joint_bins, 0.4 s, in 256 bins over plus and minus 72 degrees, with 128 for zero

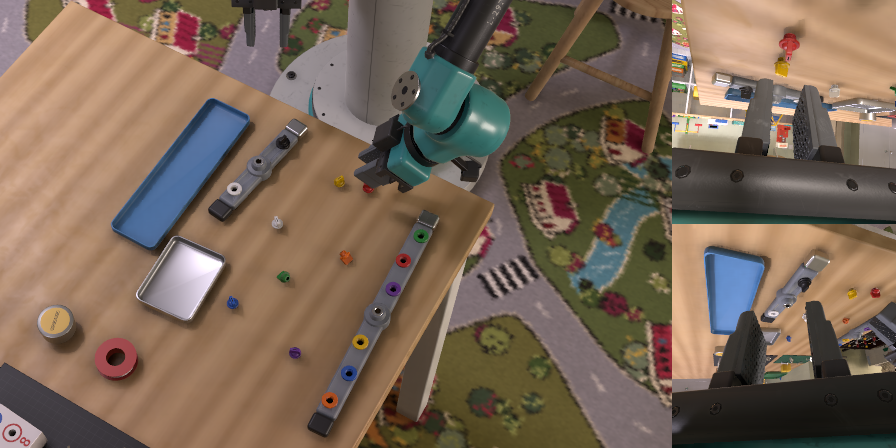R joints -7 24 141 -113 20 106, 514 -152 137, 40 4 -91, -13 99 -1, 35. L joints -12 54 85 28 43 75, 667 17 60, -3 -62 -78, 99 -9 4, 20. Camera 1473 47 1301, -50 -5 -87, -13 99 2

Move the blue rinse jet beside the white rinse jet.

126 138 111 160 128 143 103 119 122 137 87 120 129 54
